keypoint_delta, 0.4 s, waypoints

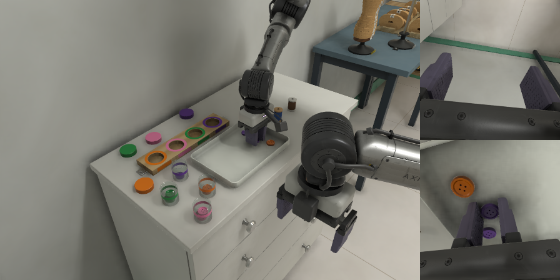R 103 598 787, 0 100 0, -72 0 -69, 24. L 152 476 375, 0 100 0, 72 0 -69, 94. Base. Camera 618, -3 61 79, 100 5 0

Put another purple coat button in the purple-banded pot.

R368459417497500496504500502 L500500500 B500500500
